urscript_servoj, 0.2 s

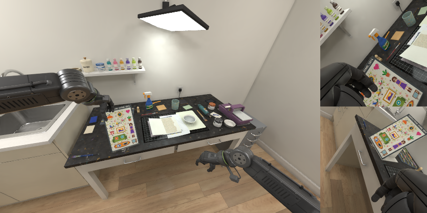R joints 10 57 -23 114 77 -58 -33, 429 -219 158, 3 8 -100, 49 87 8, 29, tips 12 11 105, 12 68 106, 5 36 62, -8 34 56, -18 33 50. L joints 135 57 -123 115 82 -64 59, 518 232 432, 0 0 -100, -100 0 0, 49, tips 13 -9 105, 18 -71 106, 3 -70 105, -10 -71 102, -23 -73 92. Torso joints 795. Base. Head 0 33. Camera 142 0 724, 83 1 -55, 1 -100 0
servoj([0.1738, 0.9867, -0.4074, 1.9930, 1.3513, -1.0106, -0.5776]) # right
rq_move(164) # right
set_thumb([0.012, 0.011, 0.105]) # right
set_index([0.012, 0.068, 0.106]) # right
set_middle([0.005, 0.036, 0.062]) # right
set_ring([-0.008, 0.034, 0.056]) # right
set_little([-0.018, 0.033, 0.050]) # right
servoj([2.3617, 0.9899, -2.1511, 2.0150, 1.4382, -1.1252, 1.0320]) # left
rq_move(98) # left
set_thumb([0.013, -0.009, 0.105]) # left
set_index([0.018, -0.071, 0.106]) # left
set_middle([0.003, -0.070, 0.105]) # left
set_ring([-0.010, -0.071, 0.102]) # left
set_little([-0.023, -0.073, 0.092]) # left
set_torso([0.795])
set_base([0.000, 0.000, 0.0000])
set_head([0.0071, 0.5841])

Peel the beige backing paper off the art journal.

servoj([0.2664, 0.8119, -0.5565, 1.9441, 1.2248, -1.0382, -0.6037]) # right
rq_move(165) # right
set_little([-0.017, 0.032, 0.050]) # right
rq_move(97) # left
set_thumb([0.013, -0.008, 0.105]) # left
